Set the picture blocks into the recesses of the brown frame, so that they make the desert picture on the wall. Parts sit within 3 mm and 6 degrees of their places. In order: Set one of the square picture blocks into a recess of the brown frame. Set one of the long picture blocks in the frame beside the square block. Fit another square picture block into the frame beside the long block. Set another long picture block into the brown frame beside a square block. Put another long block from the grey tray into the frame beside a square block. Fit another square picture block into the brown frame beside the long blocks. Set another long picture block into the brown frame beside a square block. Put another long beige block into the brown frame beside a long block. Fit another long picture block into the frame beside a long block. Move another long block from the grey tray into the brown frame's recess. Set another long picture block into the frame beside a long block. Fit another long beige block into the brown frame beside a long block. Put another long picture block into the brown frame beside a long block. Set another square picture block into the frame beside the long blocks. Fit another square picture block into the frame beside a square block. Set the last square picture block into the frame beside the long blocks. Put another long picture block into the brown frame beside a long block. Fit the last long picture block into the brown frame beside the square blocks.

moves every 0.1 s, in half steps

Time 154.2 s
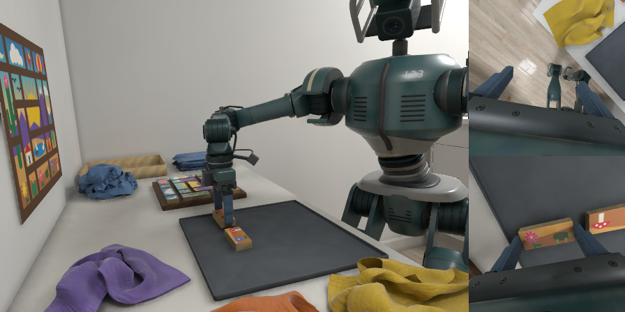C511 R489575459500600500529500404086e493523534 L605513373500600500426500567110e677476379

R499450506500518500500
R499462513500528500500
R498474521500534500500
R500486527500538500500
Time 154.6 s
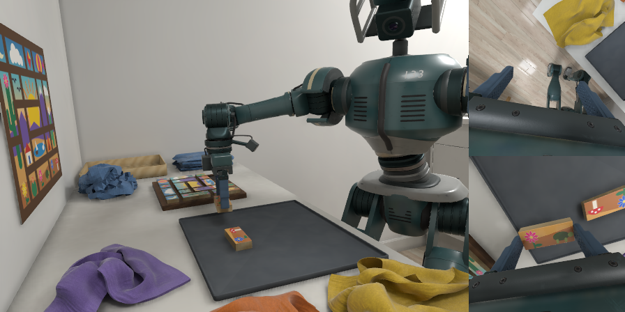C511 R489568461499600500514500401086e493520536 L605513373500600500426500567110e677476379

R499496533500538500500
R499502540502538499500
R498500543500538500500
R498500543500538500500
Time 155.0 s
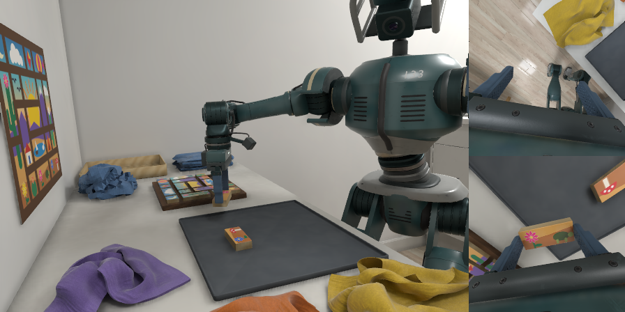C511 R489567470499600500483500402086e494519544 L605513373500600500426500567110e677476379

R498500543500538500500
R499500544502538499500
R499500544502536499500
R497500544500538500500
